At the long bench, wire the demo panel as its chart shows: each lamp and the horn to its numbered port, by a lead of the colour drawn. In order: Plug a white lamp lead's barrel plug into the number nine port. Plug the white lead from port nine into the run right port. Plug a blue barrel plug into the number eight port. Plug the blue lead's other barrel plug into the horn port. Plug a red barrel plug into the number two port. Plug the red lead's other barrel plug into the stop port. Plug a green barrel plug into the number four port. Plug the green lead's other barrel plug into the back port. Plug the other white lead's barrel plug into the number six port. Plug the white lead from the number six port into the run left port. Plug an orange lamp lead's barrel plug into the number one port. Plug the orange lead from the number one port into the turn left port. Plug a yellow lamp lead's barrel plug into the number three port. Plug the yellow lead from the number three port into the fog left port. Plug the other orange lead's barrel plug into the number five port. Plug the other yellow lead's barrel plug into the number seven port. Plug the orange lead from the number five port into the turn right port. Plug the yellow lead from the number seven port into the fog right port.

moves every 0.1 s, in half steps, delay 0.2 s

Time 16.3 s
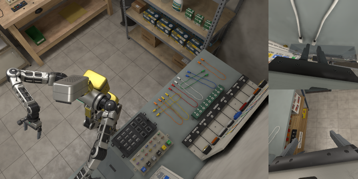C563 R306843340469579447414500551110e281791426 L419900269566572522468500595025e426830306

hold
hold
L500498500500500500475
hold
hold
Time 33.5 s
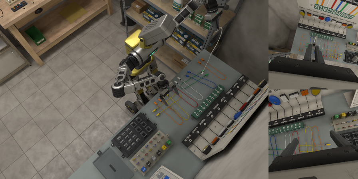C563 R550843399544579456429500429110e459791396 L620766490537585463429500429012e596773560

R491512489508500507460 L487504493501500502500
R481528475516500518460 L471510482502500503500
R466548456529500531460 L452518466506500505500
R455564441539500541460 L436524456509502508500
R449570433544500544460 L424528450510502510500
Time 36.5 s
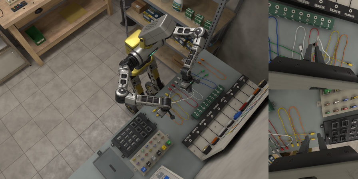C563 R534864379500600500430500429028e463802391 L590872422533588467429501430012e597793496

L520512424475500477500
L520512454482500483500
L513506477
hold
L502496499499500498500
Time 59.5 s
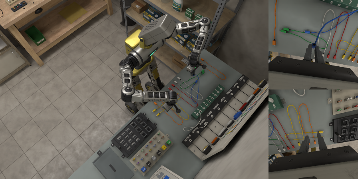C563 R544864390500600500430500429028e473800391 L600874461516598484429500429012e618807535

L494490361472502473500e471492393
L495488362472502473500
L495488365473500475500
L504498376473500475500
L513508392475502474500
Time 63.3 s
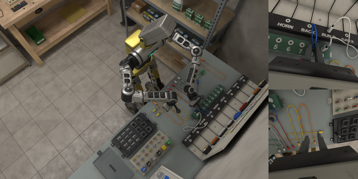C563 R544864389500600500430500429028e473800391 L612894397550571450429500430012e600826489

L498468501500502500500
L499452506500516500500
L500452510500532500500
L502456516500546500500
L500460520500556500500
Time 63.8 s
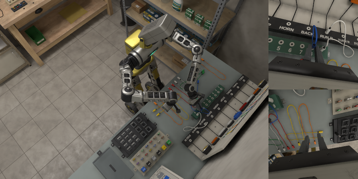C563 R544864390500600500430500429028e473800391 L611887398545571446423500436012e604820494

L499462521500560500500e534464564
L497470520501556502500
L499502511500538500500
L501538502500520500500
L500562497500508500500
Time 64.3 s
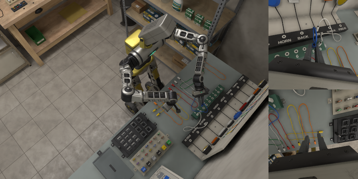C563 R544864390500600500430500429028e473800391 L611878403514571431402500479012e612814508

L499560496
L501548494
L503530488
L505514476
L503506468
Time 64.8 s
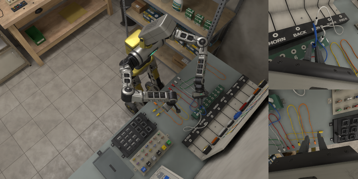C563 R544864390500600500430500429028e473800391 L612891402511571430401500485012e612823505

L504500472
L503500485e490496487
L500500500
L500502510
L500508510
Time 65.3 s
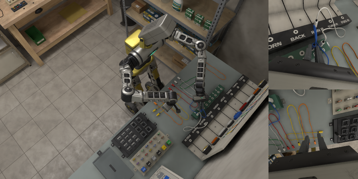C563 R544864390500600500430500429028e473800391 L612892396511571430401500485012e609823500

L500514503
L497530500
L498538501
L498548501
L498550501
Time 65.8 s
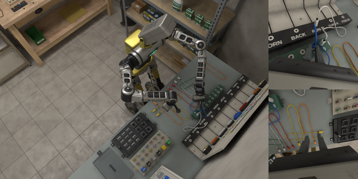C563 R544864390500600500430500429028e473800391 L612894398511570429401501485012e610825501

L498548501
hold
hold
L498522501
L500500503
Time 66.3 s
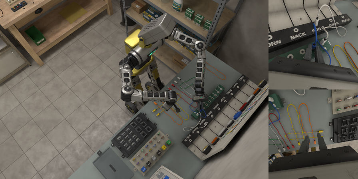C563 R544864390500600500430500429028e473800391 L612895397511568428401500485012e610827501

L500496503
L498496501
hold
hold
L500496503500500500510
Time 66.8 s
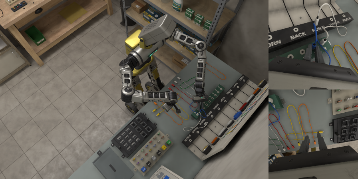C563 R544864389500600500430500429028e473800391 L612895397511571430401500485012e609825501

hold
hold
hold
L498494507e502486506
L496482518
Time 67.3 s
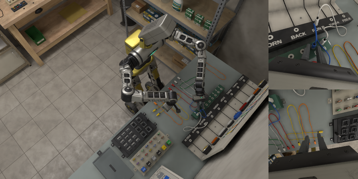C563 R545864390500600500430500429028e473800391 L612894398511571430401500485022e610825501

L495460536
L493442556
L489426571501500502500
L486422581507500502506e518434577
L488432580522500503500
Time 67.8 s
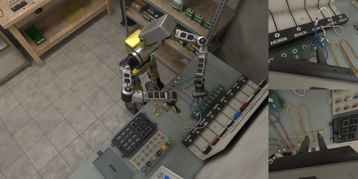C563 R545864390500600500430500429028e473800391 L611885407511571430401500485022e615815513

L490448573539500505500
L490466566557502509500
L491482564569504511500
L496500571573512510500
L505518579573518510500
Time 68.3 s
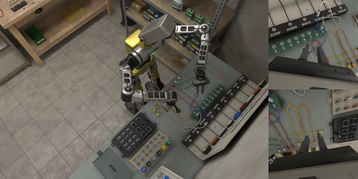C563 R544864390500600500430500429028e473800391 L609870427507590457401501485028e613800518

L513534586572524508500
L520542588571528504500
L524546587572530498500
L524546585571530494500
L526544576567526492500
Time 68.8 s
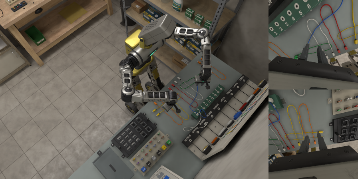C563 R545864390500600500430500429028e473800391 L612877449501598520400500505028e609804506

L523540566563522490500
L516530548548516491500
L510518530532512493500
L507508515
hold
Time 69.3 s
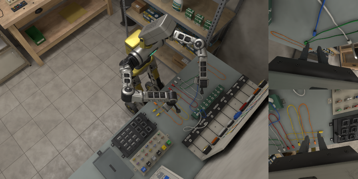C563 R545864389500600500430500429028e473800391 L617887465515576564403500524028e604813495

L500500500502500499500
hold
hold
hold
L501516502500498500500
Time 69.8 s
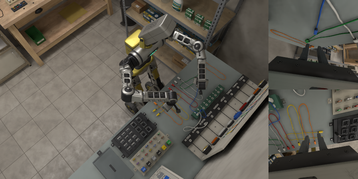C563 R544864390500600500430500429028e473800391 L618887467519570569404500527028e603815493

L501532502500494500500
L500546503502492499500
L500550503502492499500
L500544503
L501534502
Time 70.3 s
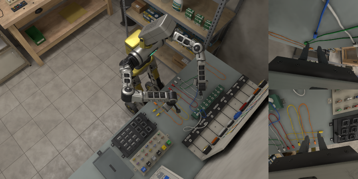C563 R545864390500600500430500429028e473800391 L618895468516570570403500522028e602822491

L500524500500500500500
L500516500
L500508500
hold
L500500500
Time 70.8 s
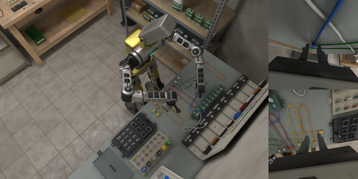C563 R544864390500600500430500429028e473800391 L618902468515569570402500521028e601826490

L500500500500500500472
hold
hold
hold
hold
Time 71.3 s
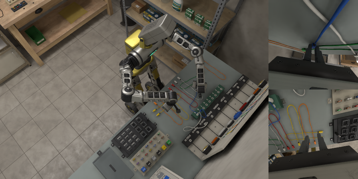C563 R544864390500600500430500429028e473800391 L618902468515570570402500521012e601826490

hold
L499484498494500502500
L499466496485498504500
L503448488471494505500e529434541
L506438478460488508500
L510438464450482508500
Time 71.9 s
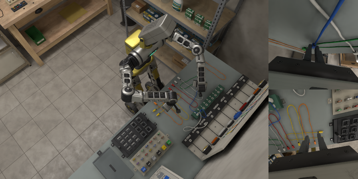C563 R544864390500600500430500429028e473800391 L618898467513575565402500520012e605818495

L512446453442476507500
L517450447438472505500
L520452444437472500500
L523452442438472497500
L527454439438472495500
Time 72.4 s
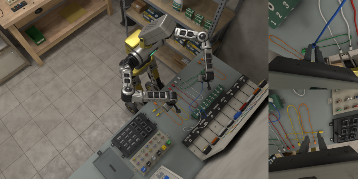C563 R544864390500600500430500429028e473800391 L622882456500598521400500500012e613806514

L537464434436474491500
L547476426436476489500e510504543
L555486420439478486500
L560496417442478484500
L557508413449484483500
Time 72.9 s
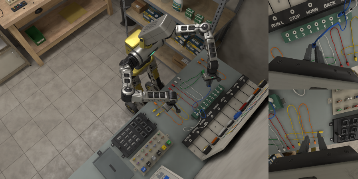C563 R544864390500600500430500429028e473800391 L631873438509593464403500475012e617806527

L547520416459490486500
L532522433473494488500
L520520454484498492500
L510512477
hold
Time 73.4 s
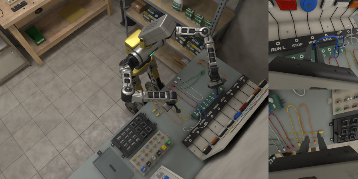C563 R545864389500600500430500429028e473800391 L643875417524572435406499465012e617813520

L500502500
hold
hold
hold
L508508481
L517518459
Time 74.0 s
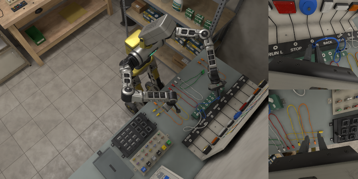C563 R545864390500600500430500429028e473800391 L644876416525571434406500465012e617814519

L522530443
L523538442
L515548461
L508552481
L504544495
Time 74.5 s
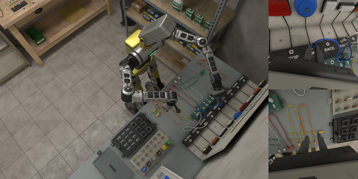C563 R544864389500600500430500429028e473800391 L649885403524571434406499465012e612826505

L502532499
L500524500
L500522500
L498528501
L500538500
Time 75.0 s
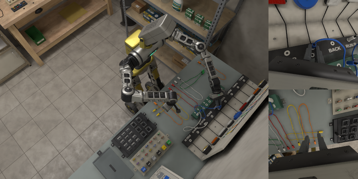C563 R544864390500600500430500429028e473800391 L649893403525570433406500465012e610832503

L499544498
L499548498
L498544501
L498544501507500502500
hold
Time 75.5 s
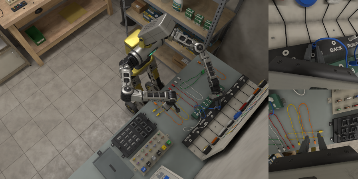C563 R544863390500600500430500429028e473800391 L649895402526568431406500465012e610834502

hold
L498520501
L498500501
L498496501
hold
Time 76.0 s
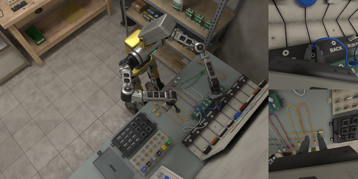C563 R544864389500600500430500429028e473800391 L649895402525570433406500465012e610833503

L498496501
hold
L498496501500500500510
hold
L500496503
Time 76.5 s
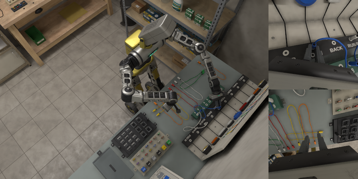C563 R545864389500600500430500429028e473800391 L649895402525571434406500465013e610833502

hold
hold
hold
L498492507
L494482515
L487462533e524446537
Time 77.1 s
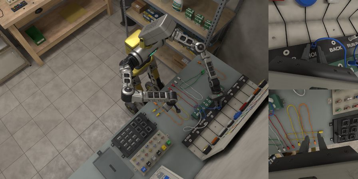C563 R544864390500600500430500429028e473800391 L649894403525571434406500465022e611832503

L480446553e527422558
L473428571501500502500
L470422579508500504506
L471426580520500507500
L468442577534500514500
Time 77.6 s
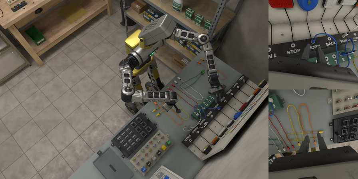C563 R544864390500600500430500429028e473800391 L644880416525571434407500464022e617813519

L455464570547498519500
L437484563557494525500
L413506557558486526500
L392522550552482526500e477470450
L378530548549478525500
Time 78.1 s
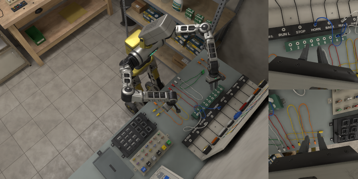C563 R544864390500600500430500429028e473800391 L632870435514593466408500461028e614802522

L372532547549476528500
L371534546547476529500
L370532544546476533500
L370532544546476538500
L372534543548478539500
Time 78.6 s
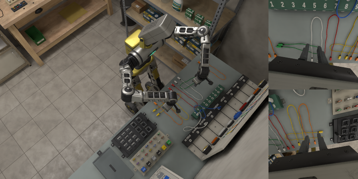C563 R544864390500600500430500429028e473800391 L600878448493599511419500442028e609801509

L376534539547480542500e488556451
L388530535543480543500e492560463
L417522526532484536500e496556475
L445514517521490524500e497538487
L473508508510496513500
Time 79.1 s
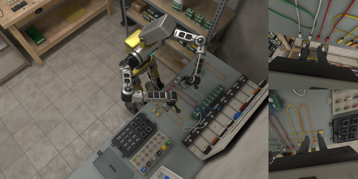C563 R544864389500600500430500429028e473800391 L568886459454578543432500427028e607814498

hold
L499500498
L500500500500500500500
L500500500
hold
hold
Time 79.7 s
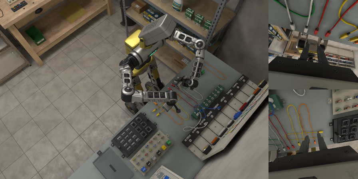C563 R544864390500600500430500429028e473800391 L563888460447571547434500425028e607817497

L500514500
L497532500501502502500
L496546501501504502500
L498552501501504502500
L498546501
L498536501
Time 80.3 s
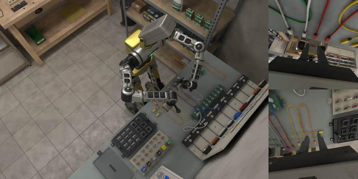C563 R544864390500600500430500429028e473800391 L563895460447570548432500426028e606821496

L500524500
L500516500
L502508499
hold
hold
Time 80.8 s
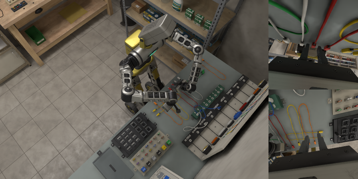C563 R544864390500600500430500429028e473800391 L563902460447570549432500427028e605827494

L498500501500500500472
hold
hold
hold
hold
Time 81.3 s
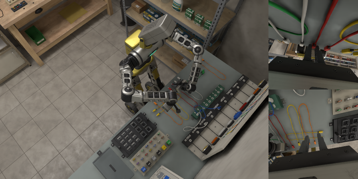C563 R544864390500600500430500429028e473800391 L562903460447570549432500427012e605827494

hold
L502484499496500495500
L506466498490500490500
L524446499481500479500
L546436505473502471500
L576438510466502463500
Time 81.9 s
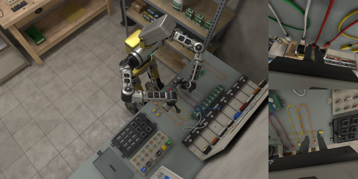C563 R544864389500600500430500429028e473800391 L565896460454577543432500427012e607819497

L598448513461502459500e519406584
L612452515459502456500e515416595
L615452515459502456500e519448607
L615454513459502456500e521478610
L616456507459502456500e517498605
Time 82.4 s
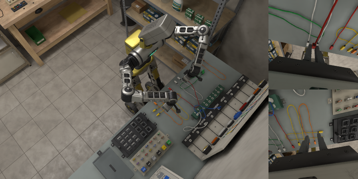C563 R544864390500600500430500429028e473800391 L591881463488599511431499428012e613797521

L619464494460502458500e512510589
L619474482460502458500e512524574
L621484468460502458500e512534551
L621494458461500459500e514548535
L612506455464500462500e513550517
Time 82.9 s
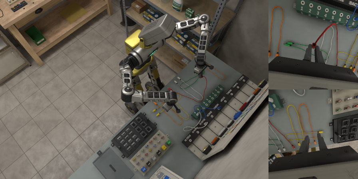C563 R544864390500600500430500429028e473800391 L622873460526593473429500430012e617801544

L594516455466500466500
L566520462475502474500
L539522472485500484500
L516514485492500493500
L504506495
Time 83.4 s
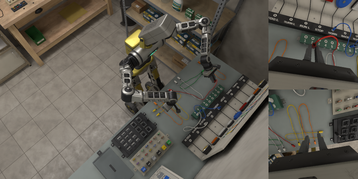C563 R545864390500600500430500429028e473800391 L644876450548573451429500430012e619811544

hold
hold
L515508483
L531518469499500498500
L541530458e502512450
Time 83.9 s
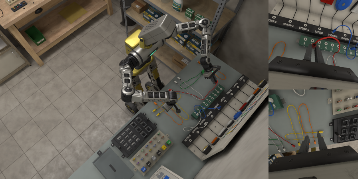C563 R544864390500600500430500429028e473800391 L645877449549572450429500430012e620812544

L543536457
L530546470
L515554486
L505546496
L499532498
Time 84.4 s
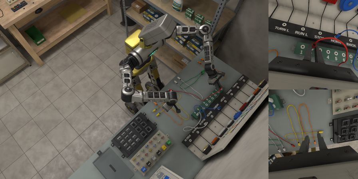C563 R544864389500600500430500429028e473800391 L654887440549571450429500430012e620816533

L499524498
L500522500
L501526502e500510493
L498536501e499510488
L498542501e500520490
